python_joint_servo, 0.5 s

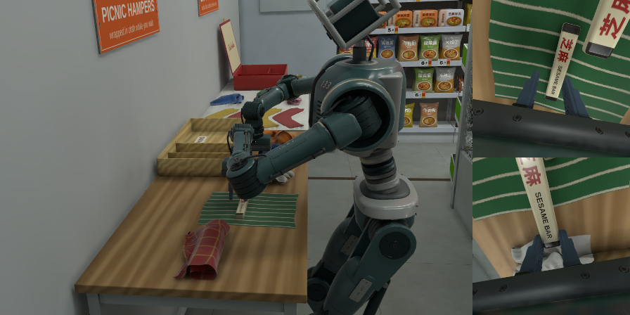R joints 69 53 -85 125 73 -87 -18, 351 -185 75, 0 1 -100, 100 -1 0, 25. L joints 63 16 -82 104 59 -96 -7, 387 0 53, 10 0 -100, -100 1 -10, 36. Torso joints 417. Base. Camera 175 1444 706, 14 -93 -34, -99 -13 -4
right.servo_j([1.202, 0.926, -1.479, 2.180, 1.279, -1.522, -0.314])
right.gripper.move(0.025)
left.servo_j([1.094, 0.283, -1.425, 1.816, 1.032, -1.670, -0.115])
left.gripper.move(0.036)
torso.move(0.417)
base.move(0.000, 0.000, 0.000)

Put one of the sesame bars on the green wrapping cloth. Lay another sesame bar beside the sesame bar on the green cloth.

right.servo_j([1.178, 0.737, -1.498, 2.139, 1.228, -1.554, -0.171])
right.gripper.move(0.023)
left.servo_j([1.133, 0.355, -1.368, 1.690, 1.125, -1.648, -0.308])
